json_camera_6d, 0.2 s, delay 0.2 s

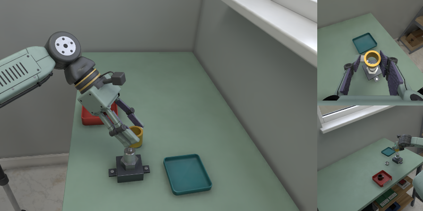R -63 62 620, 61 74 30, -28 55 -78, 51. Camera 573, 8 -80 -59
{"arm": {"position": [-0.063, 0.062, 0.620], "rotation": [0.741, -0.391, -0.546, -0.285, 0.553, -0.783], "gripper": 0.051}}

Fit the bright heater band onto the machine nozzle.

{"arm": {"position": [-0.075, 0.073, 0.629], "rotation": [0.743, -0.387, -0.546, -0.286, 0.553, -0.782], "gripper": 0.042}}
